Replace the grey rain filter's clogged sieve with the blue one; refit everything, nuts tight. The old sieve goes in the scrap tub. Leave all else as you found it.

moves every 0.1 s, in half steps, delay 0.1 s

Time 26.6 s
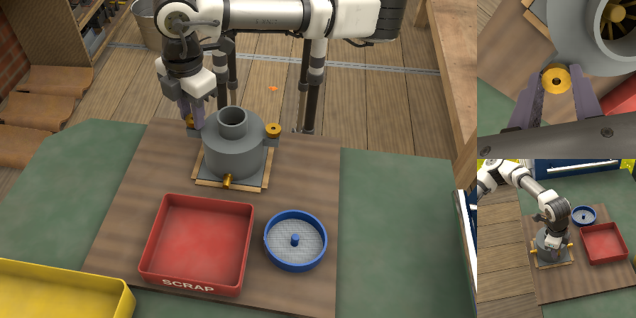C550 R476634391500600500578500438028e561593416

R500500500500394500500
R500500500500394500500e500478509
R500500500500394500500e500490504
R500500500500394500500e500490504
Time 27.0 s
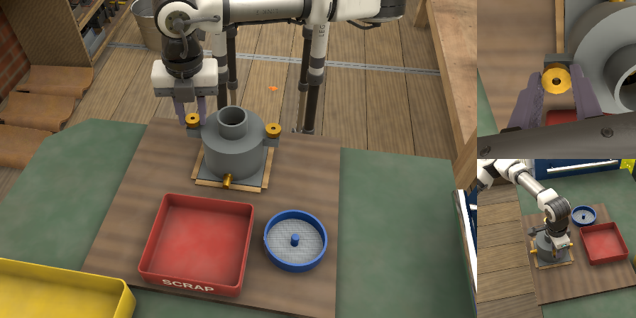C550 R476634391500600500600500501028e561586419

R500500500500394500500e500500500
R500500500500394500500e499502498
R500500500501394502500e501508497
R500500500501394502500
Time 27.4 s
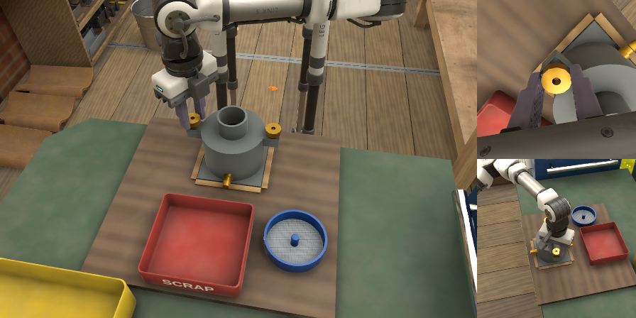C550 R476634391500600500563500578028e561586419

R500500500500394500500e500500500
R500500500500394500500e500500500
R500500500500394500500e500510496
R500500500500394500500
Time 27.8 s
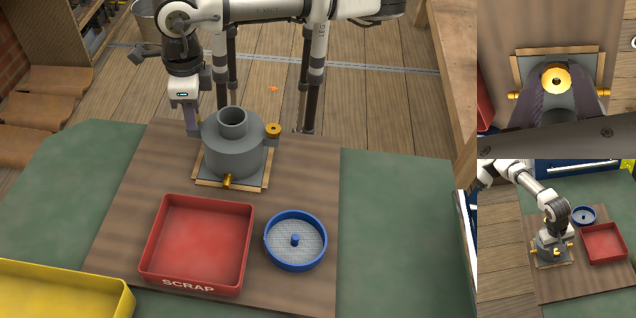C550 R476634391500600500490500600028e561585419

R500500500501394502500e500500500
R500500500500394500500e499502498
R500500500500394500500e498496501
R500500500501394502500e500500500
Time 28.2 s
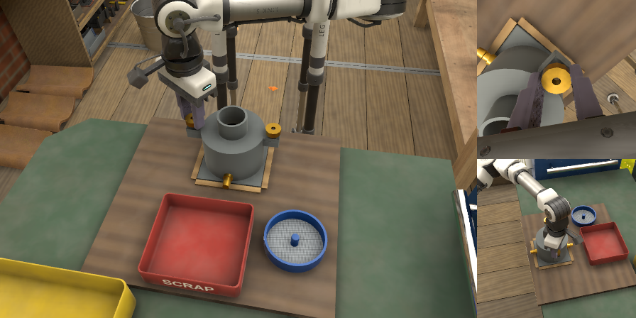C550 R476634391500600500423500564028e561586419

R500500500501394502500e500500500
R500500500500394500500e501506497
R500500500500394500500e499504498
R500500500501394502500e501508497
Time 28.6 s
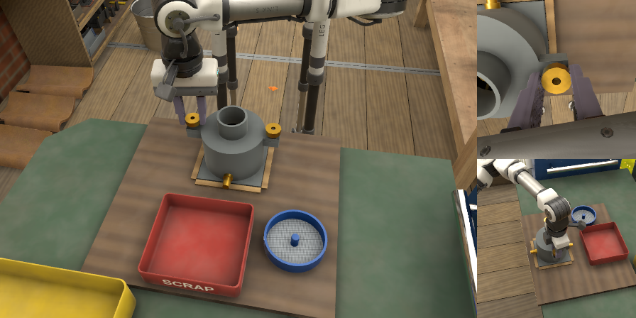C550 R476634391500600500400500492028e561585419

R500500500501394502500
R500498500500394500500e500500500
R500496500500400500500e497500499
R499498498500422500500
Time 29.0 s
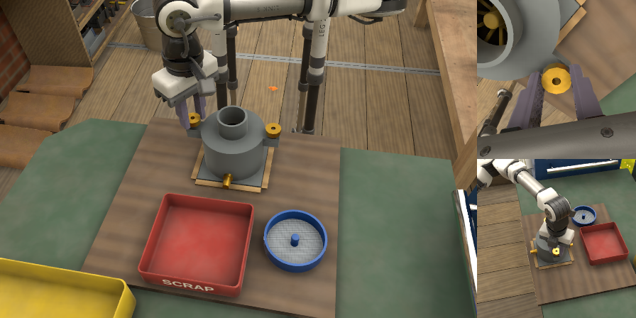C550 R476634391500600500435500424028e561585419

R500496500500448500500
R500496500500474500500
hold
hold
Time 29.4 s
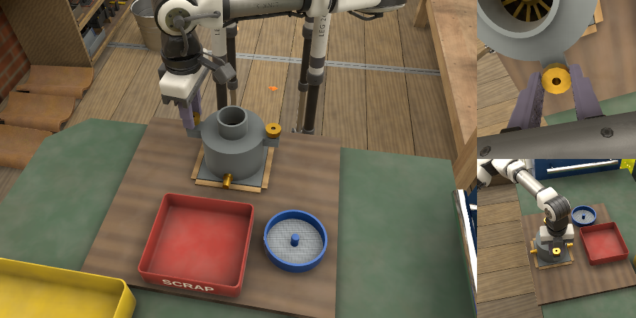C550 R476633391500600500471500404028e561583420

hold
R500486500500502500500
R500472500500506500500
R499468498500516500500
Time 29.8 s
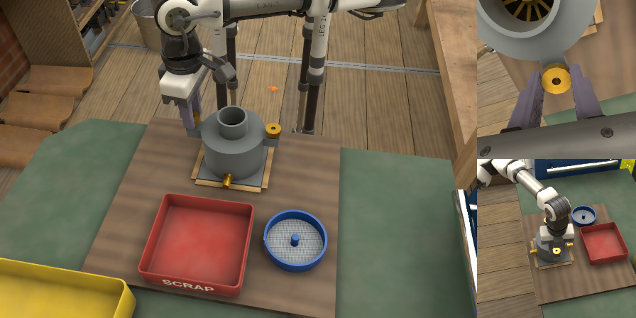C550 R476633391500600500472500404028e561582420

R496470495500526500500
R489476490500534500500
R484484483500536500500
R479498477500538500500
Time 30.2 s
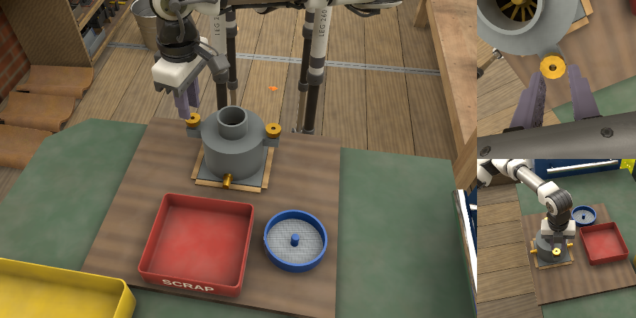C550 R475626390500600500455500411018e559581420

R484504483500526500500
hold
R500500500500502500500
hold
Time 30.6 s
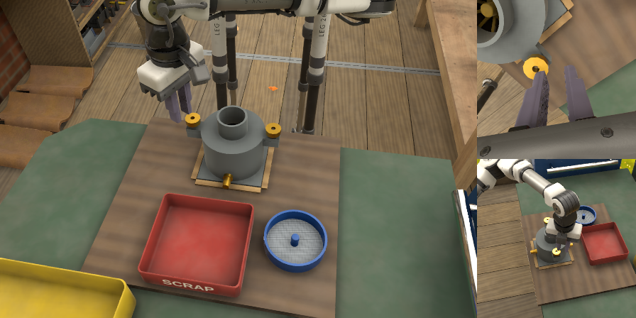C550 R472626387500600500440500420018e555583417

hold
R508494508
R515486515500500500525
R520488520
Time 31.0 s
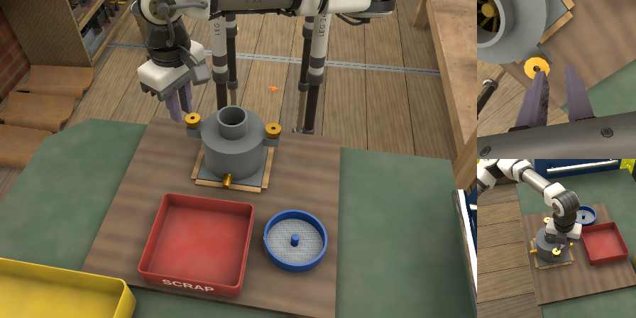C550 R472626387500600500439500421018e556583417

R518496521
R513508514
R504516505
R500516500
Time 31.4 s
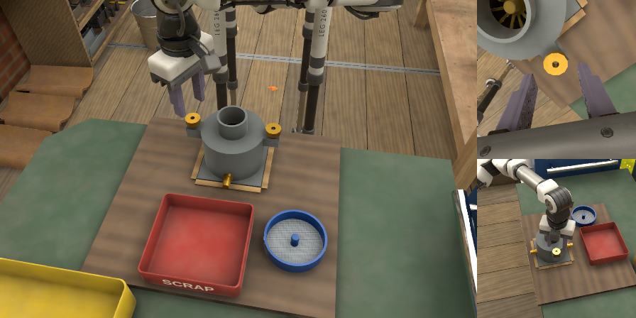C550 R476625391500600500439500421043e560583420

hold
hold
hold
R500508500
R501518502
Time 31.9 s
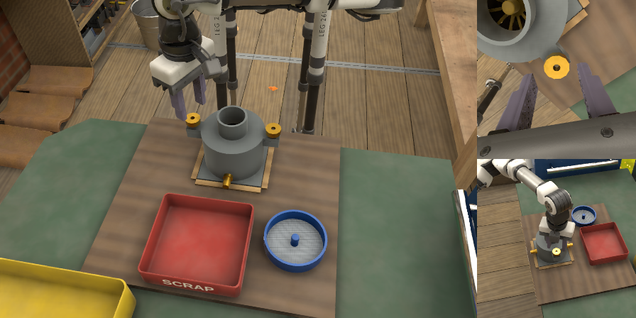C550 R476627391500600500439500421043e560583420

R501526502
R500530500
R499528498
R500524500
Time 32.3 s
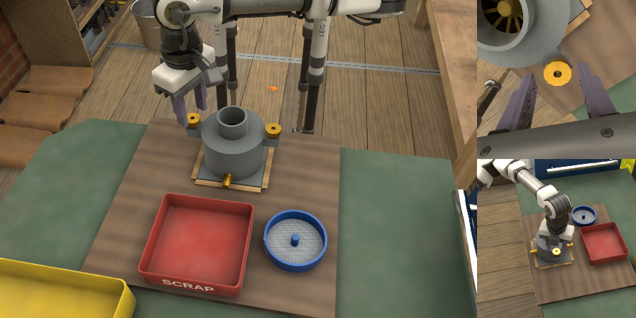C550 R476632391500600500439500421043e561585419

hold
R500504500
hold
R500500500500500500475
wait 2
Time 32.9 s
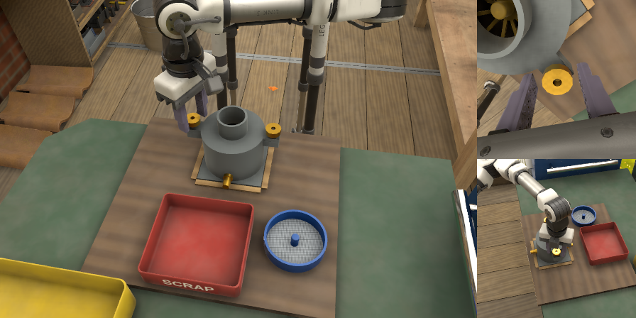C550 R476635391500600500439500421043e561587419

hold
hold
hold
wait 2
R500498500500458500500
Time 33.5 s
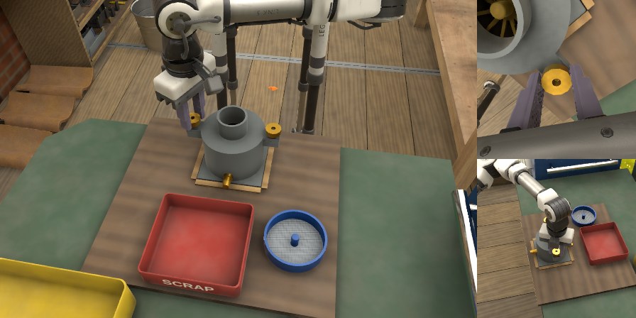C550 R476635391500600500439500421029e561587419

R500496500500420500500e499470513
R502496499500422500500
R500494500500448500500
R500494500500474500500
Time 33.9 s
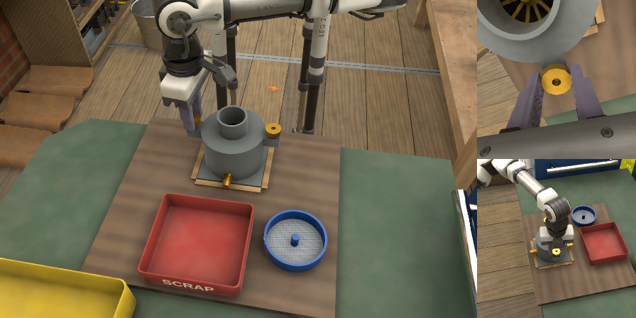C550 R476635391500600500471500404029e561582421

hold
hold
hold
R500486500
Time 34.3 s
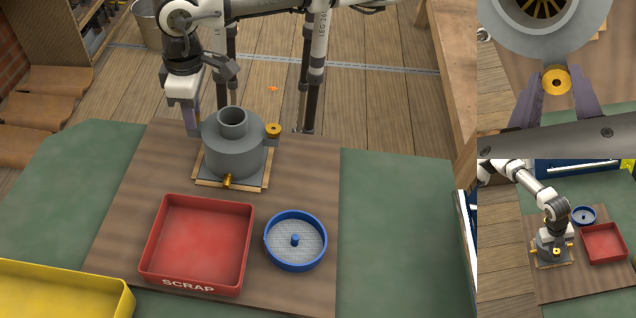C550 R476634391500600500487500401028e561580421

R500474500500504500500
R500470500500514500500
R497472499500524500500
R492476492500530500500
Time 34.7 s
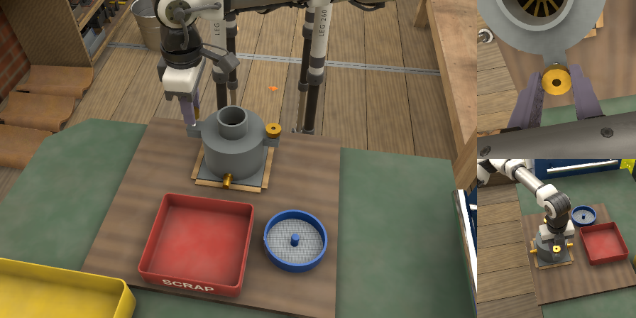C550 R476630391500600500485500401028e561579422

R488478488500536500500
R483488481499538498500
R480500478499538498500e476522476
R481512478500536500500
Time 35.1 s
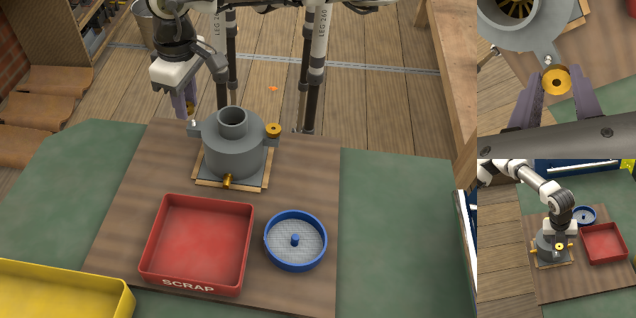C550 R474625389500600500459500409028e557580419

R482516479500536500500
R483518481498536501500
R484520483498538501500
R485524485500538500500
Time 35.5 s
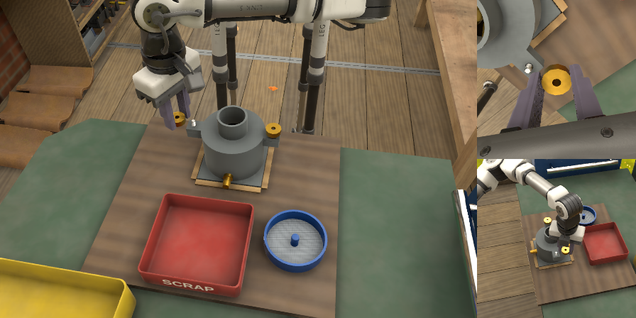C550 R470628385500600500438500421028e553585415

R485524487500536500500
R487526486500536500500
R487526486500536500500
R488526488500536500500
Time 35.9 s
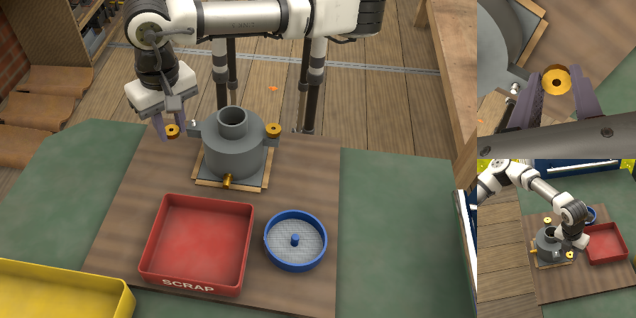C550 R467634381500600500417500444028e550590412

R489526490498538501500
R491528489498538501500
R491528491500536500500
R491528491500536500500
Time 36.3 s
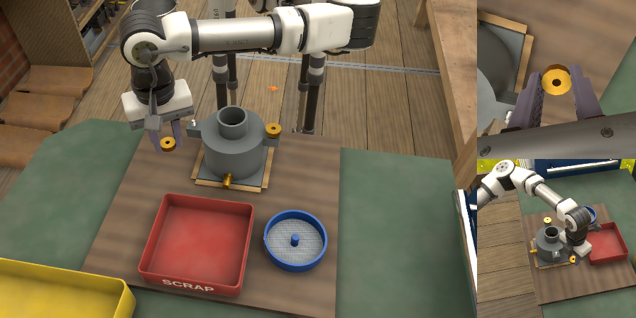C550 R464639379500600500405500469028e548595409

R492528492500538500500
R492530492500538500500
R493530494500536500500
R495530493500536500500
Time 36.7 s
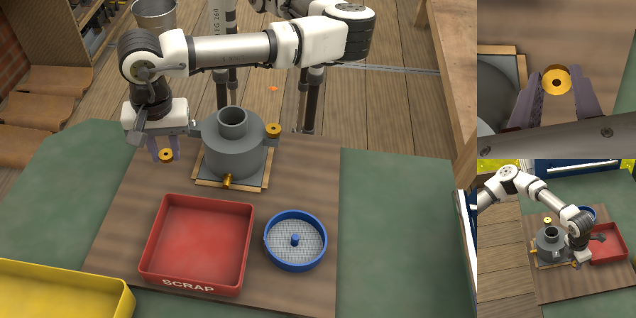C550 R463645377500600500400500493028e546599408

R496530495500536500500e498526495
R497530497500536500500e498526495
R497528499500534500500e500526496
R499524498500528500500e501518497
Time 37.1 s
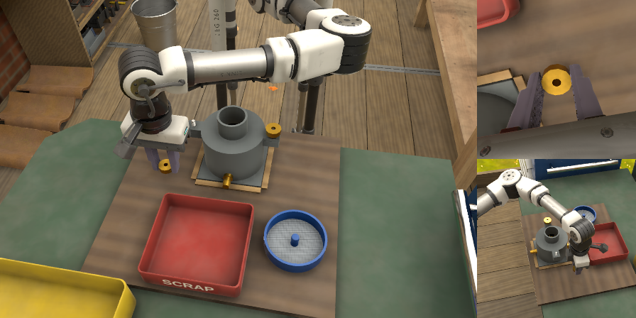C550 R462652376500600500402500520028e546604406

R499520498500520500500
R500520500
R501520502
R500514500
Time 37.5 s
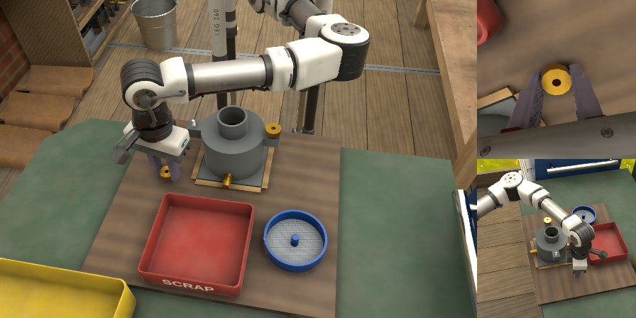C550 R462657376500600500407500538028e546608406

hold
hold
R500500500
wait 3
R500500500500500500515
hold
hold
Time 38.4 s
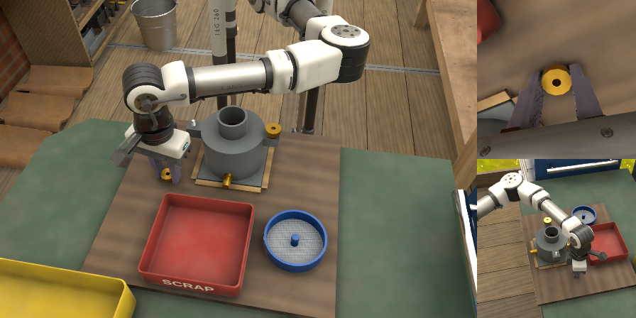C550 R462659376500600500407500538028e546608406

hold
hold
hold
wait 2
R500486500
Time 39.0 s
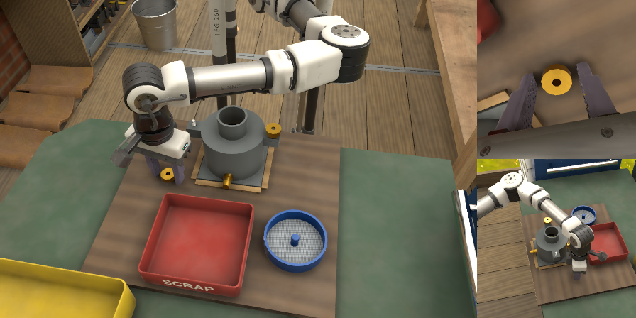C550 R462659376500600500407500538043e546608406

R500466500500502500500
R507442501500512500500
R517424503500524500500
R535414504500532500500
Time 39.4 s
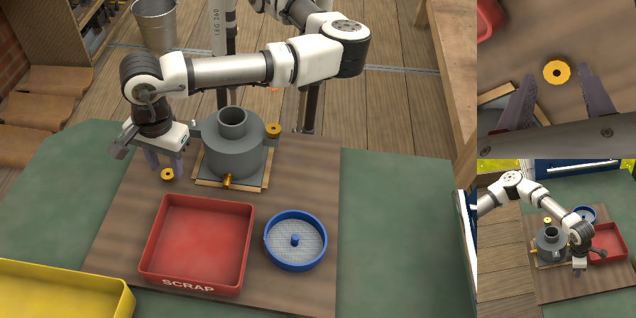C550 R462652376500600500409500541043e546605406

R551416506500534500500e539442529
R565424508500536500500e551442536
R573432512500536500500e555466535
R580444513500534500500
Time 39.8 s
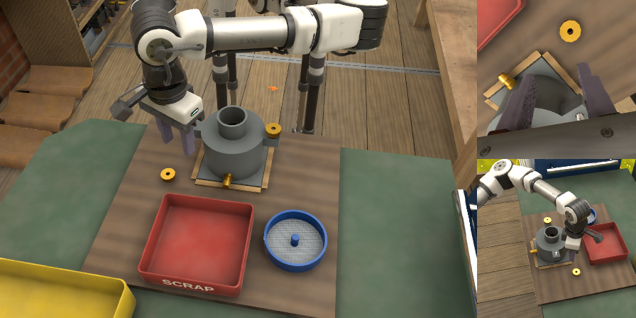C550 R472634377500600500422500562043e553594412

R586450512500534500500e563478544
R592458514502534499500e565470552
R594466515501536497500e565484552
R596476514499536498500e564488557
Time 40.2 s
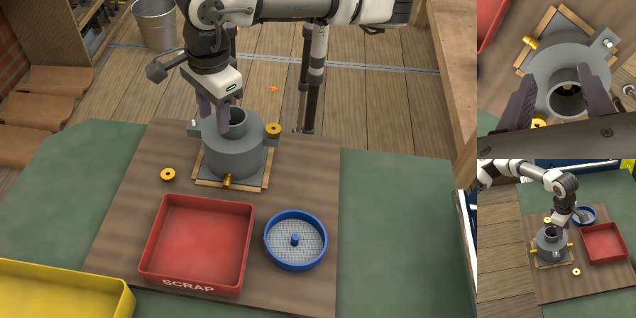C550 R490623380499600500440500580043e567589421

R596488514500534500500e564490561
R584508513500532500500e558506553
R568528509502528499500e545510543
R539540505502518499500e528500534
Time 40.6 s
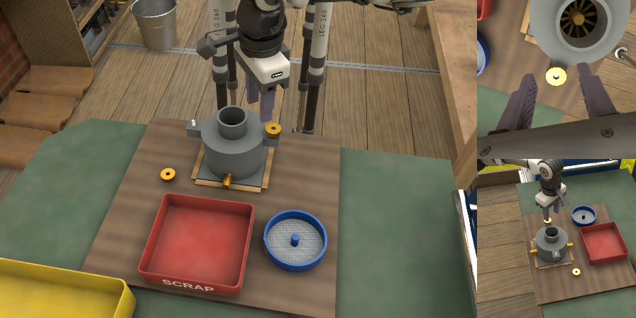C550 R510621383500600499462501593043e580589433

R514536502500508500500e514500518
R503522501e503502503
hold
R500500500500500500500
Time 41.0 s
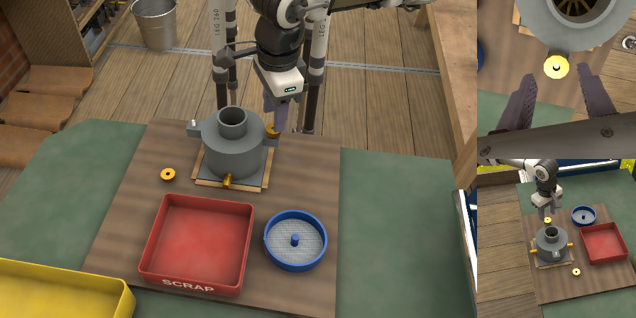C550 R515628384500600500470500596043e585589437

hold
R500502500
R498516501
R498530501
R497534499
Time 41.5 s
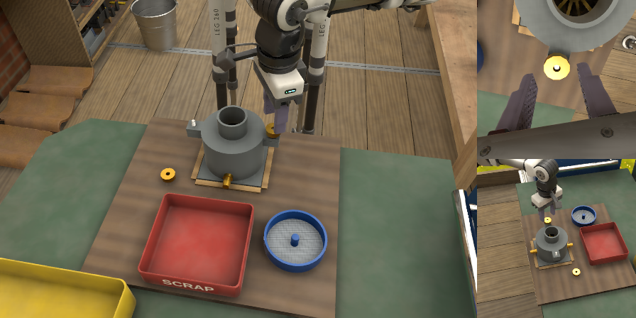C550 R515629384500600500471500596043e585590437

R500532500
R500520500
hold
hold
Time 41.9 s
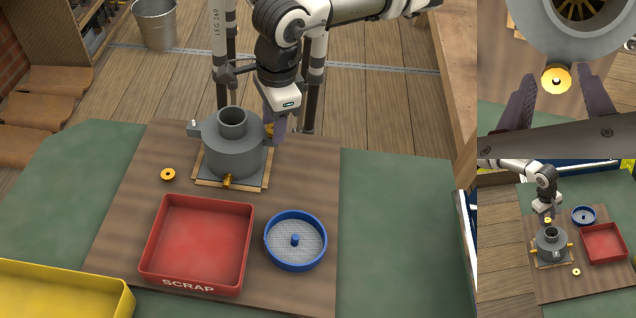C550 R515635384500600500470500596043e586593437

R498500501500500500475
hold
R500500500
hold
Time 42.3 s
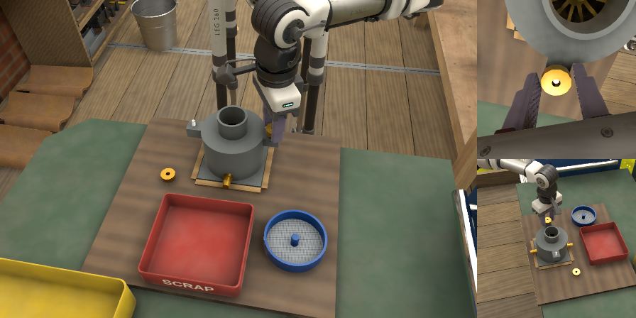C550 R515635384500600500470500596030e586593437

hold
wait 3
R500500500500458500500
R500500500500416500500
R500498500502400499500
